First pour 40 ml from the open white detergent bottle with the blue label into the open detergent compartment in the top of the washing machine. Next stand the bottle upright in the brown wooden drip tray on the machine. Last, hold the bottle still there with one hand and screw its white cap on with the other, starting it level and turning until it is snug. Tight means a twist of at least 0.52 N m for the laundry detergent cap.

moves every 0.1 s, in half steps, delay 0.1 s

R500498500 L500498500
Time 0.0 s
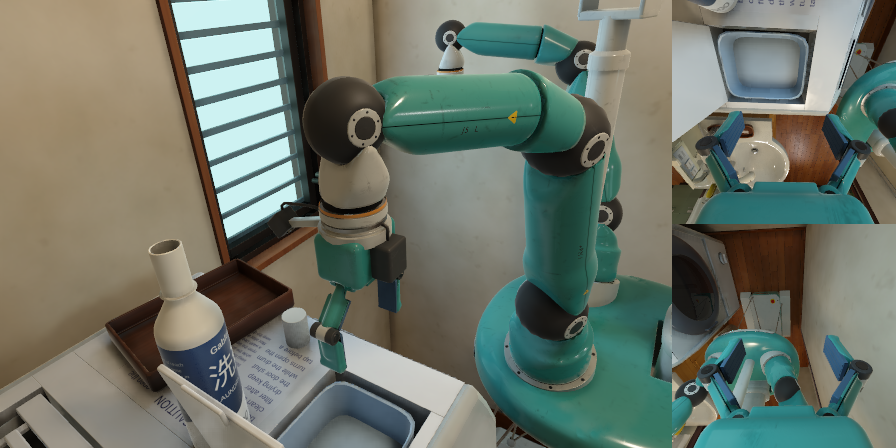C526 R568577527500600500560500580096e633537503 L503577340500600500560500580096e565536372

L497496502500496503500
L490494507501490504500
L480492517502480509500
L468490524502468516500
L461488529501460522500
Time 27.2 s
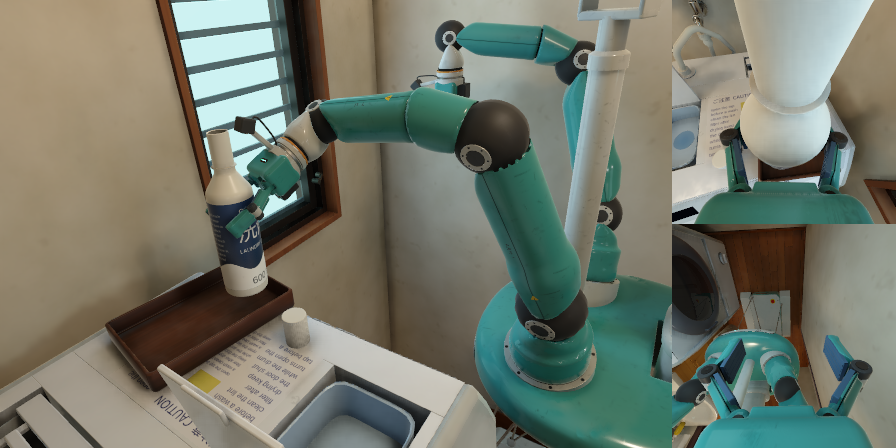C526 R568577527500600500560500580096e633537503 L452567401429547448440500580069e548539385

L494514495498500501500
L494528495
L499536498
L503534500
L503524500
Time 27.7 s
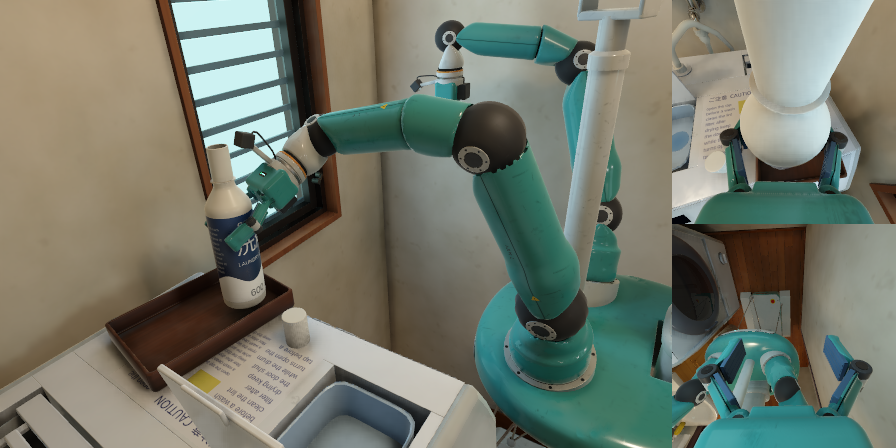C526 R568577527500600500560500580096e633537503 L451573400429546447440500580069e547539385

L502514499
L502508499
hold
hold
hold
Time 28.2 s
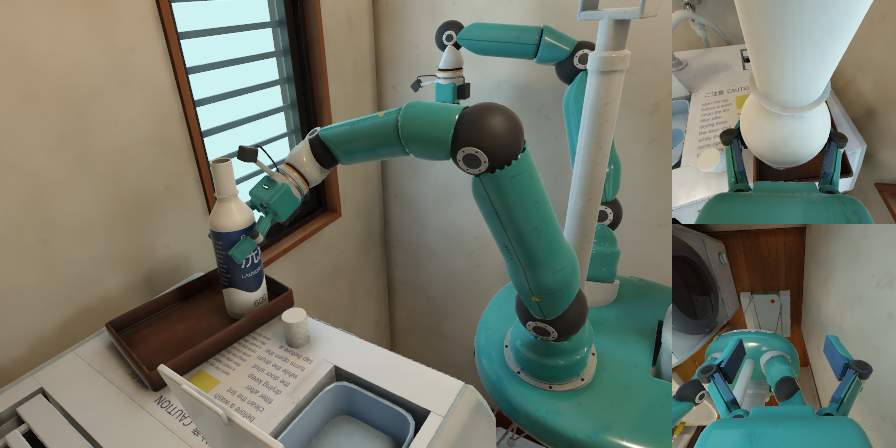C526 R568577527500600500560500580096e633537503 L451578400429546447440500580069e547539385

hold
hold
L502488499
L502474499
L502450499
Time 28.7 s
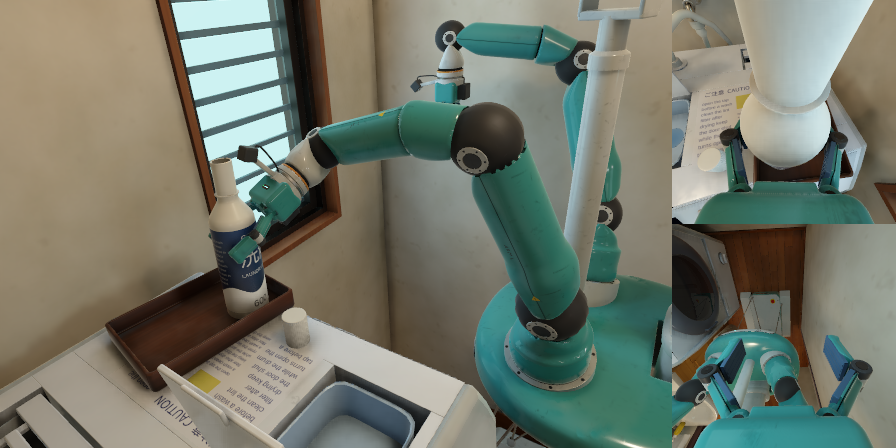C526 R568577527500600500560500580096e633537503 L451577400429547447440500580069e547539385

L502438496503500500500
L504444485513498498500
L506456471522496496500
L511472457532492493500
L518484450540490490500
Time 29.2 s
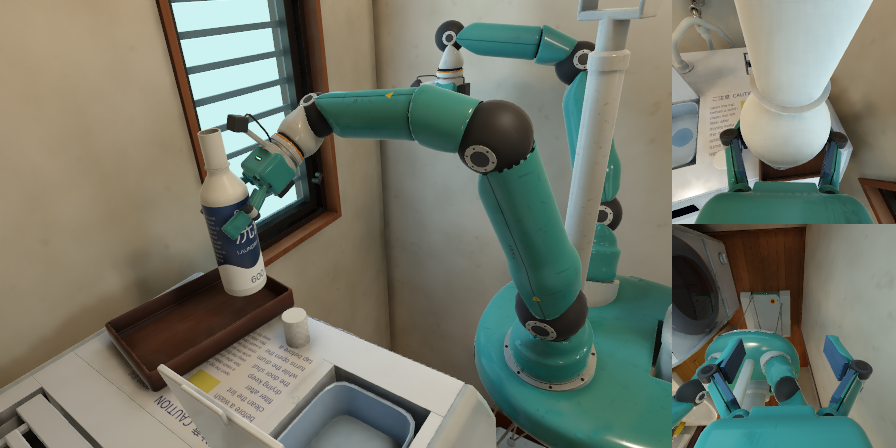C526 R568577527500600500560500580096e633537503 L451565397431553451439494579069e549538383

L531492445542490489500
L547500446542490489500
L565506447542490486500
L578512447542490486500
L580522451539492486500
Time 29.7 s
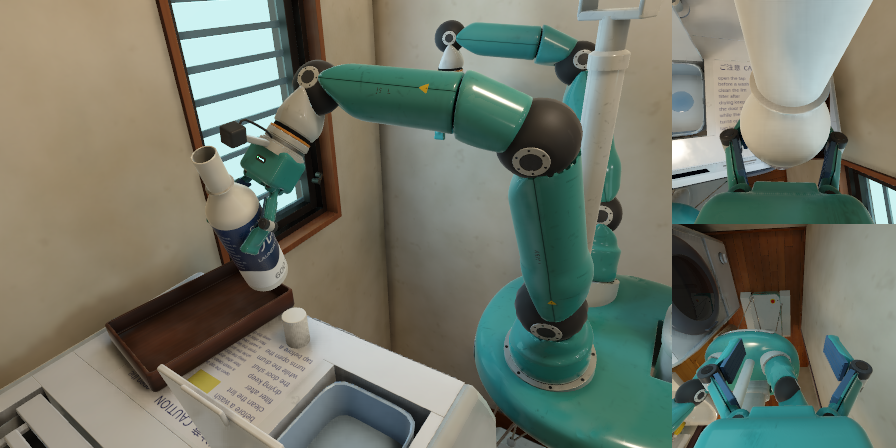C526 R568577527500600500560500580096e633537503 L462565383442576471430472566069e560537373

L577536456536494488500
L573550464533496488500
L569562469532496489500
L567566470530496490500
L567566473529498489500
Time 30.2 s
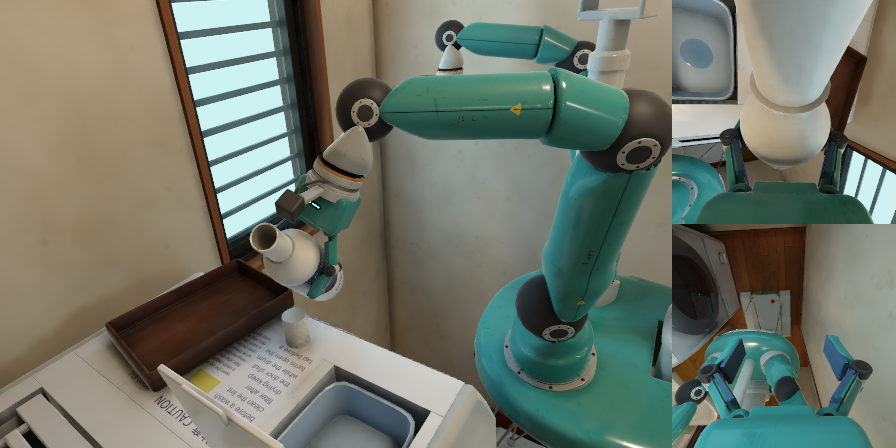C526 R568577527500600500560500580096e633537503 L482577371452588497423460550069e582536369

L556560481532498489500
L542550489533498491500
L523534498533500491500
L511518504532500493500
L504506505530500493500
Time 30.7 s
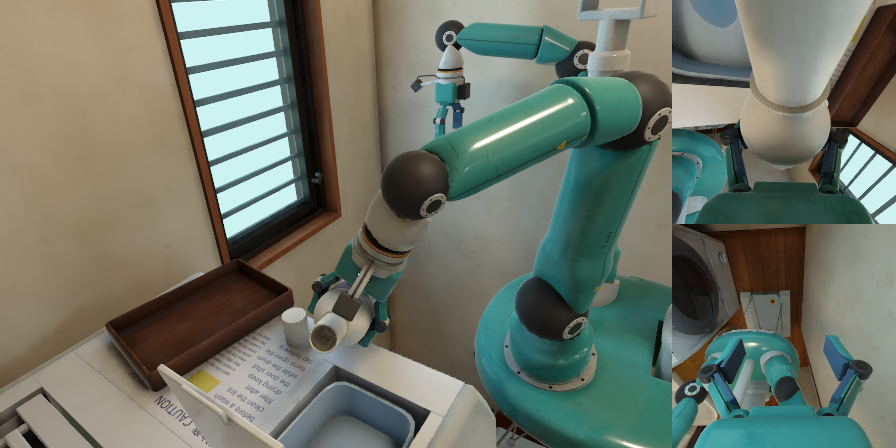C526 R568577527500600500560500580096e633537503 L496594367460588526419453534069e583533381

L501498504526500495500
L500496503526500495500
L500496500525500494500
L500496500525500494500
L501496502524500495500
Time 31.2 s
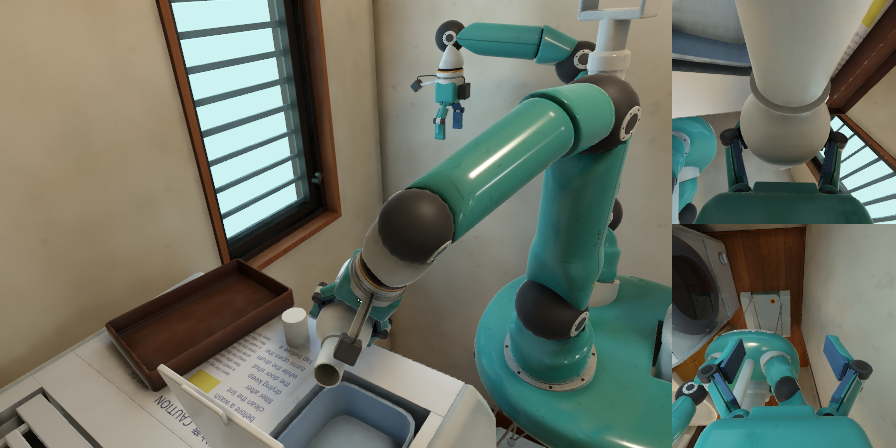C526 R568577527500600500560500580096e633537503 L496594367464581545416450523069e576533380

L502496503524500495500
L501496502522500496500
L500496500518500497500
L502496499510500497500
L503498500504500499500
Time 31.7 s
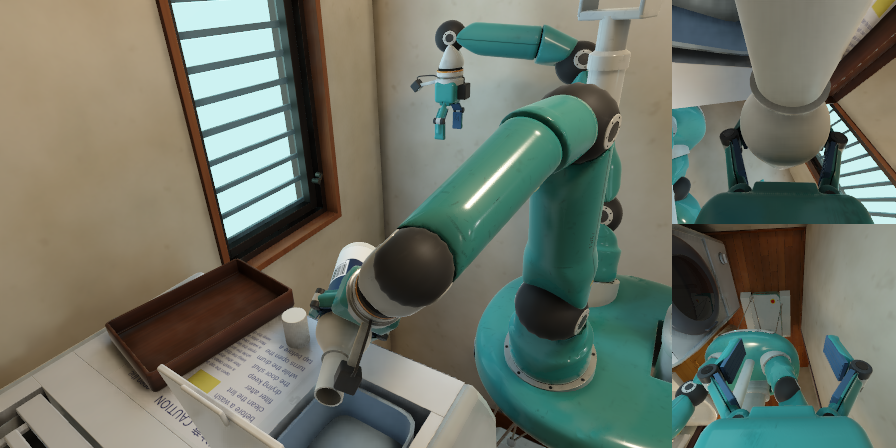C526 R568577527500600500560500580096e633537503 L496594368467571562414450512069e569535376

hold
hold
L500496500502500499500
hold
hold
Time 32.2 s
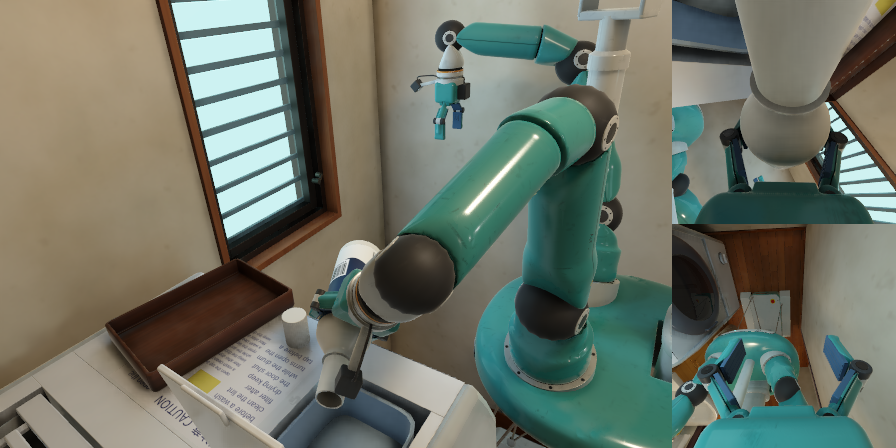C526 R568577527500600500560500580096e633537503 L496594368468570563414450511069e568535376

L502496499
hold
hold
hold
hold
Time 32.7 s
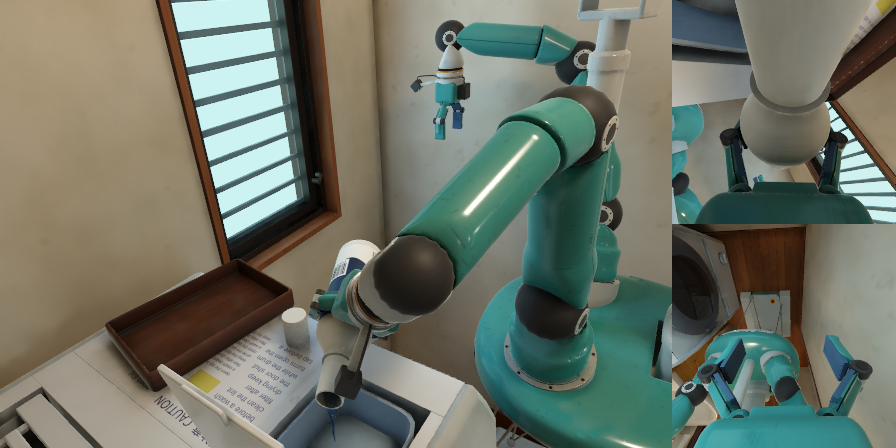C526 R568577527500600500560500580096e633537503 L496594368468570563414450511069e568535376

hold
hold
hold
hold
hold
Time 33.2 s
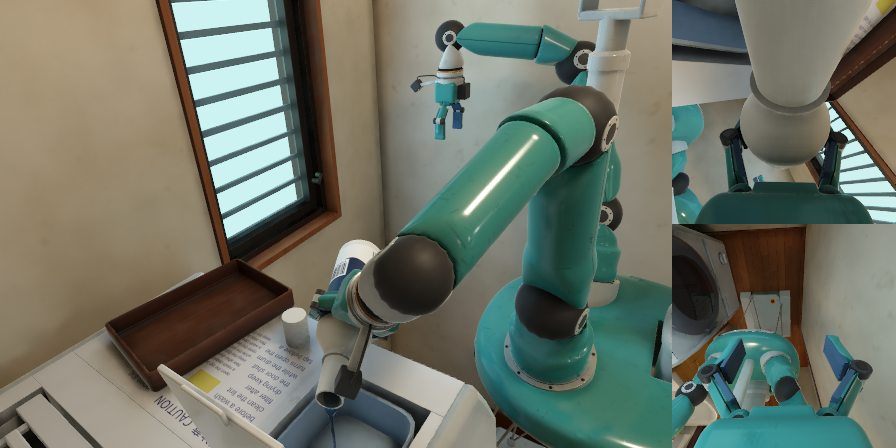C526 R568577527500600500560500580096e633537503 L496594368468570563414450511069e568535376

hold
hold
hold
hold
hold
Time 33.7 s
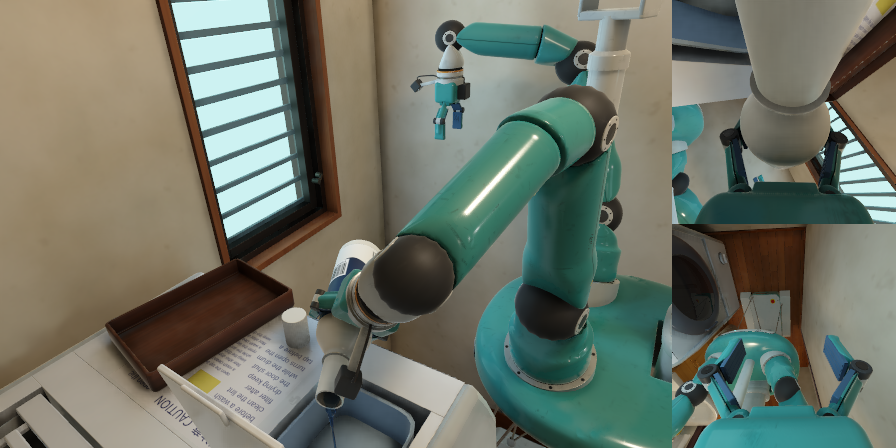C526 R568577527500600500560500580096e633537503 L496594368468570563414450511069e568535376

hold
hold
hold
hold
hold
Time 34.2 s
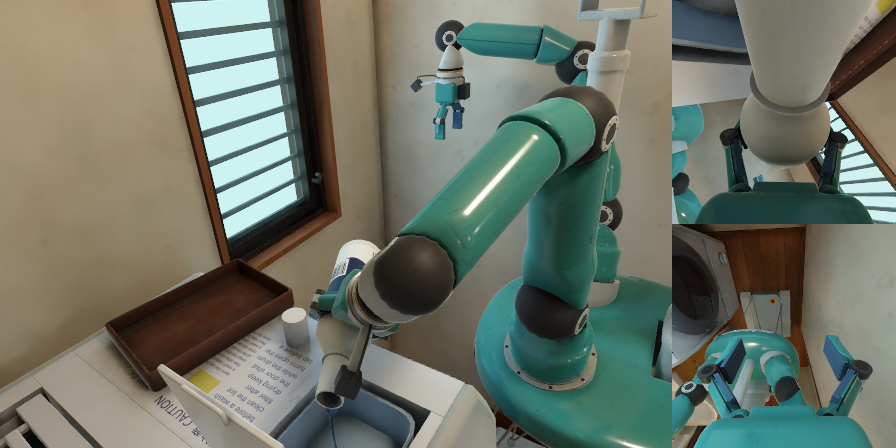C526 R568577527500600500560500580096e633537503 L496594368468570563414450511069e568535376

hold
hold
hold
hold
hold
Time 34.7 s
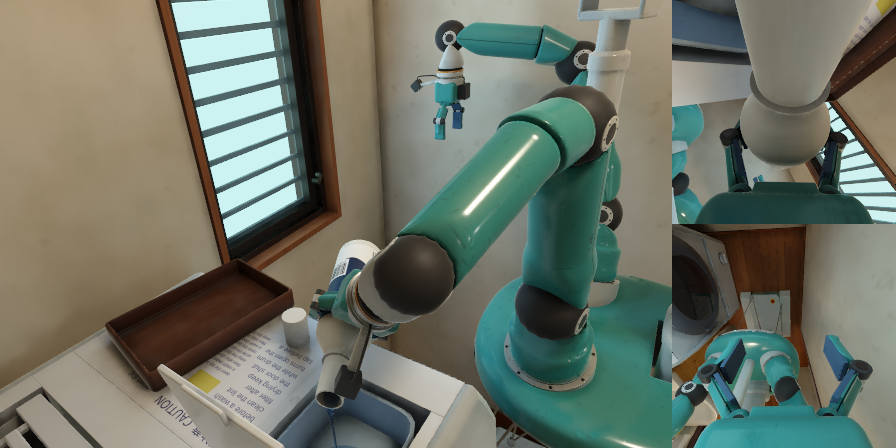C526 R568577527500600500560500580096e633537503 L496594368468570563414450511069e568535376

hold
hold
hold
hold
hold
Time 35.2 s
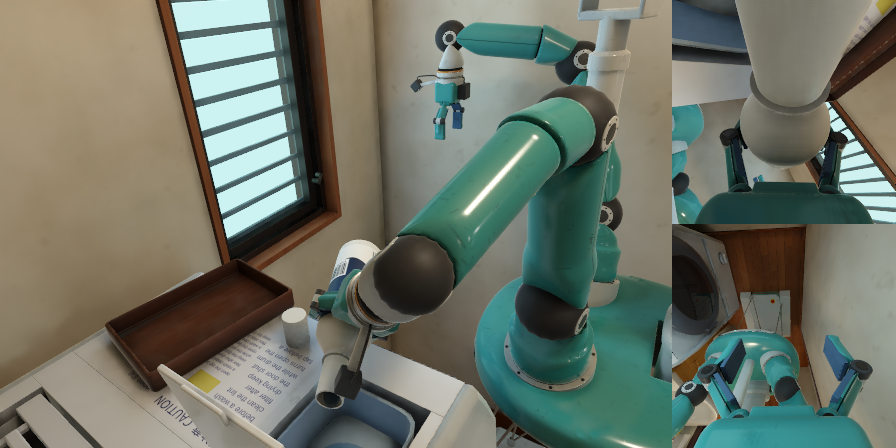C526 R568577527500600500560500580096e633537503 L496594368468570563414450511069e568535376

hold
hold
hold
hold
hold
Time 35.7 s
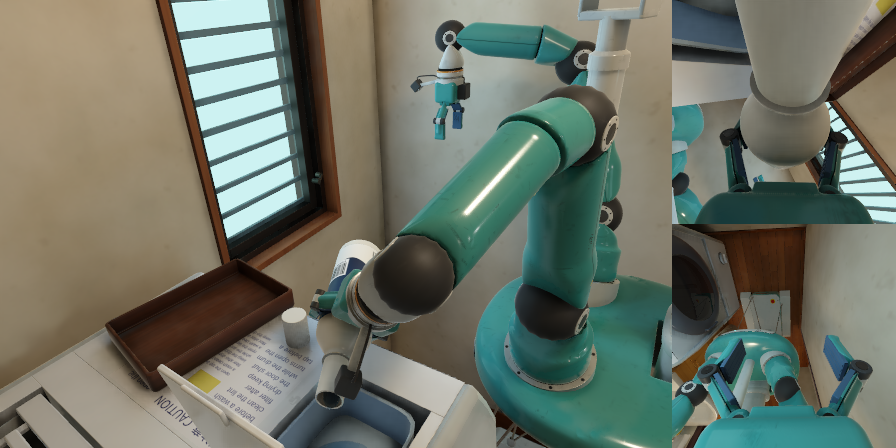C526 R568577527500600500560500580096e633537503 L496594368468570563414450511069e568535376

hold
hold
hold
hold
hold
